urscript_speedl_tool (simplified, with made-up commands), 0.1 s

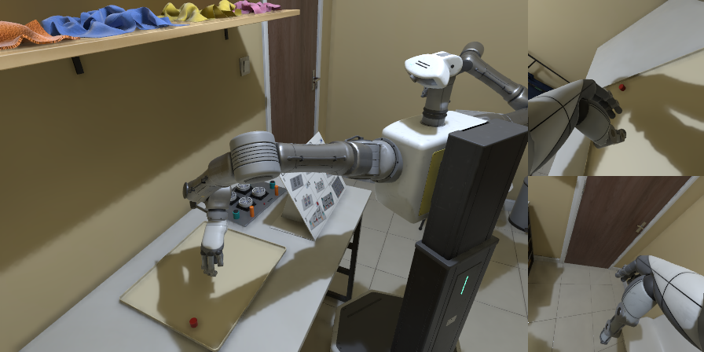R 782 456 1489, 0 100 0, -46 0 89, 104, tips 9 -10 133, 25 112 135, 7 113 135, -11 113 131. L -193 734 740, 0 100 0, 9 0 100, 31, tips 15 -27 134, 26 -74 135, 7 -74 136, -11 -43 71. Base. Camera 819, -2 49 87, 100 5 0

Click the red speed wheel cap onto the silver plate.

right: speedl(in_tool([0.000, 0.000, 0.000, 0.00, 0.00, 0.00]), a=5)
right: rq_move(0)
right: set_thumb([0.000, 0.000, 0.000])
right: set_index([0.000, 0.000, 0.000])
right: set_middle([0.000, 0.000, 0.000])
right: set_ring([0.000, 0.000, 0.000])
left: speedl(in_tool([0.026, -0.223, 0.013, 0.01, 0.02, 0.61]), a=5)
left: rq_move(179)
left: set_thumb([0.000, 0.000, 0.000])
left: set_index([0.000, 0.000, 0.000])
left: set_middle([0.000, 0.000, 0.000])
left: set_ring([0.000, 0.000, 0.000])
set_base([0.000, 0.000, 0.00])
